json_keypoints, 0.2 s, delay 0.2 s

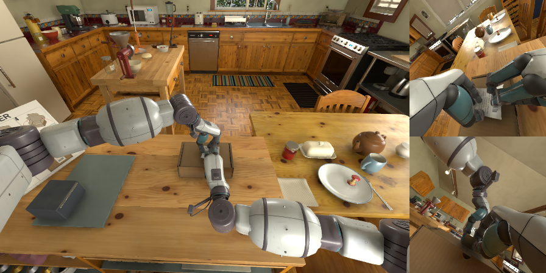R 644 63 106, 85 16 -51, 50 9 86, 0, tips 21 48 153, 30 65 154, 6 65 153. L 708 85 96, 0 10 -99, -60 79 8, 18, tips 22 -38 153, 30 -74 154, 5 -79 155. Base. Head 9 41. Camera 161 12 648, 74 11 -66, 15 -99 0
{"right": {"points": [542.1, 43.7, 166.9, 638.8, 62.5, 97.6, 648.7, 64.4, 114.8], "thumb": [21.3, 48.1, 152.6], "index": [29.8, 65.0, 154.1], "middle": [5.6, 64.5, 152.6]}, "left": {"points": [707.8, 72.6, 215.3, 696.7, 100.1, 97.6, 719.5, 70.1, 94.5], "thumb": [21.6, -38.1, 152.9], "index": [29.6, -74.0, 153.9], "middle": [5.3, -78.7, 154.8]}, "base": [0.0, 0.0, 0.000], "head": [0.151, 0.720]}

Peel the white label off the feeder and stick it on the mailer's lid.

{"right": {"points": [545.2, 44.1, 169.0, 641.8, 62.9, 99.7, 651.8, 64.9, 116.9], "thumb": [21.3, 50.6, 152.1], "index": [29.8, 62.5, 153.6], "middle": [5.7, 63.6, 151.7]}, "left": {"points": [707.1, 71.0, 199.9, 692.6, 104.4, 83.4, 719.2, 68.7, 78.4], "thumb": [21.8, -38.1, 152.9], "index": [31.4, -88.9, 156.7], "middle": [5.3, -78.0, 154.6]}, "base": [0.2, -0.1, 0.000]}
